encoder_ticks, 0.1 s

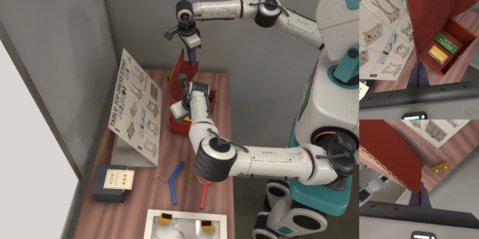R joints 102 10 -109 39 -73 98 -22, 600 -188 204, -11 -13 -99, 75 -66 0, 2. L joints 106 32 -113 101 86 -55 39, 540 84 152, 33 -21 -92, -53 -85 0, 2. Torso joints 397. Base. Camera 238 754 1066, 26 -57 -78, -91 -41 0
3207,2156,804,2487,1219,3162,1799,2,3258,2414,763,3202,3026,1421,2496,2,397,0,0,2048

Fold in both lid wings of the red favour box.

3208,2159,807,2493,1233,3167,1900,0,3270,2373,754,3216,2987,1394,2665,0,397,0,0,2048
